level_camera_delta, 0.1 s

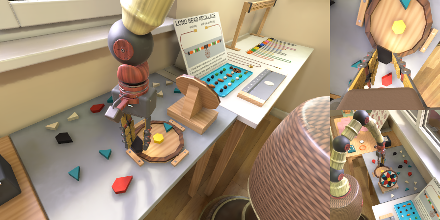R -59 383 313, -1 100 -1, 95 0 -32, 36. Camera 1202, 3 64 77, 100 -5 0

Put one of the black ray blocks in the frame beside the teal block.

R530501544501519500498
